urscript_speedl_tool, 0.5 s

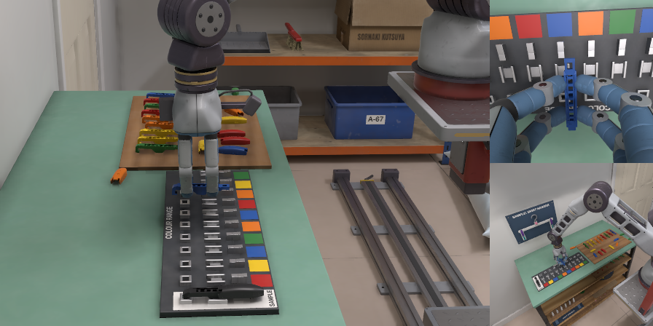R -58 445 992, 3 100 1, 6 1 -100, 7, tips 18 -12 146, 18 11 146, -18 11 146, -18 -12 146. Base. Camera 511, 1 38 92, 100 -2 0

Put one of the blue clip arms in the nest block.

speedl(in_tool([0.024, 0.169, 0.025, 0.00, 0.02, -0.02]), a=5)
rq_move(255)
set_thumb([0.000, 0.000, 0.000])
set_index([0.000, 0.000, 0.000])
set_middle([0.000, 0.000, 0.000])
set_ring([0.000, 0.000, 0.000])
set_base([0.000, 0.000, 0.000])
